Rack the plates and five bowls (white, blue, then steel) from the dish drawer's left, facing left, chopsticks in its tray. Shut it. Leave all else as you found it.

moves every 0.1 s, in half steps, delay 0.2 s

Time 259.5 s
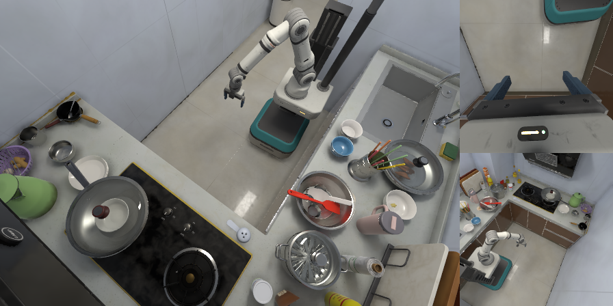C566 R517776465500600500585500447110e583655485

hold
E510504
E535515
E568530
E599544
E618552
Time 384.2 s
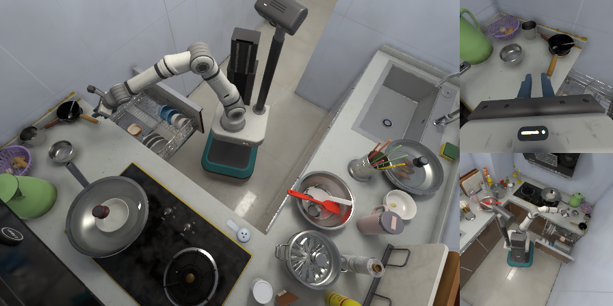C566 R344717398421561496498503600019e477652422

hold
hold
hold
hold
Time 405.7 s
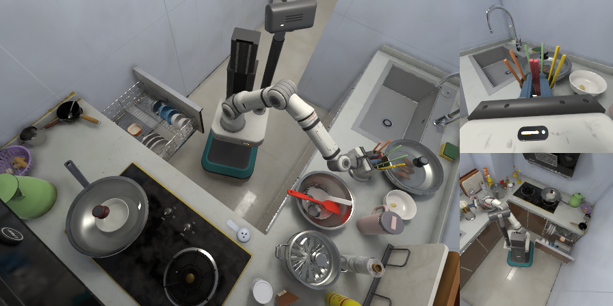C566 R677709340595524520520500402013e558663391

R480374497
R475372500
R465380507
R434418524499502502500
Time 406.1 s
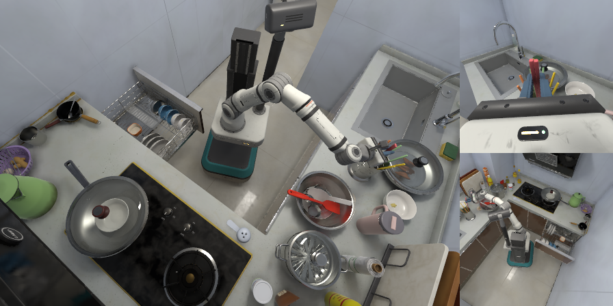C566 R672683340595524520520500402013e552658395

R401460532497504503500
R375488496490510506500
R367504449484518512500
R363516425483522516500
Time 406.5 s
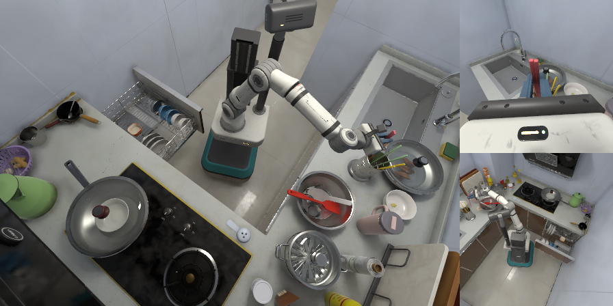C566 R653671343595527515516497401013e538650406

R359518424485524519500
R356520427484526521500
R352524432484526523500
R348528440486526523500
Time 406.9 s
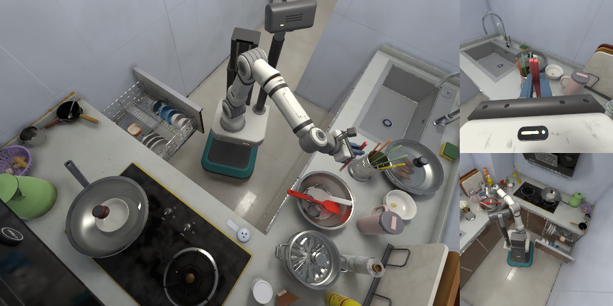C566 R622674327592539495500487401013e526646413

R347532445487528526500
R345536451491528527500
R343538459491526527500
R341540467493526527500
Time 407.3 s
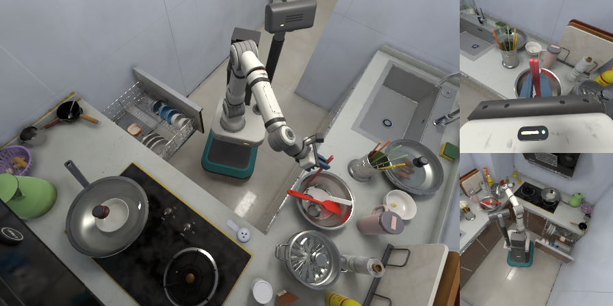C566 R585681315579554471482475405013e518644422

R339540474495528528500
R339542483496528530500
R337544490498526531500
R337544499501526529500
